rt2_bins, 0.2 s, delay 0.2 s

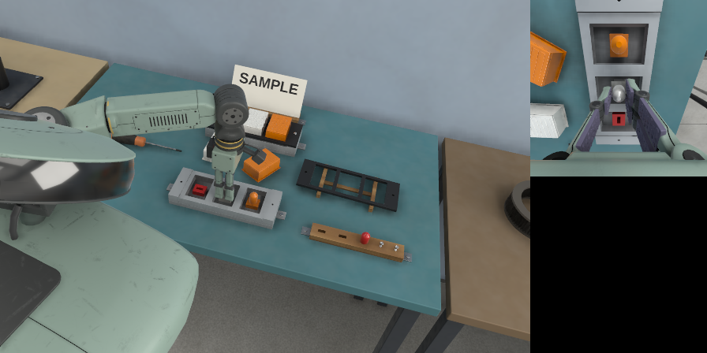R 659 15 49, 0 0 -100, -98 -20 0, 22. Base. Camera -64 -344 894, 67 25 -70, 43 -90 10

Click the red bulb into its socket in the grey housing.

0 128 128 128 128 128 128 179 128 128 128
